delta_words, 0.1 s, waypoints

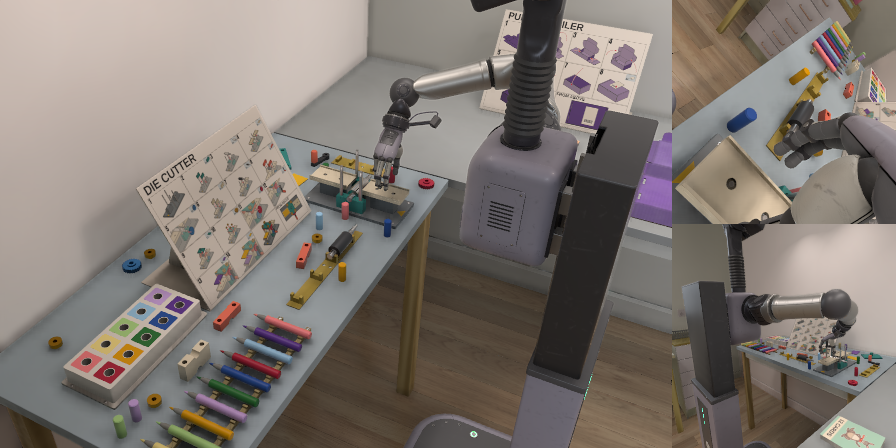R 128 908 1431, 0 100 1, -47 1 -88, 57, tips 13 4 105, 20 74 106, 5 74 105, -8 34 55. Base. Camera 1007, 0 59 81, 100 0 0

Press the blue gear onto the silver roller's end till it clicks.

R right 19 up 21 near 11 tipnear 1 close 5t500503500i500497500m500496500r500500500 B500500500
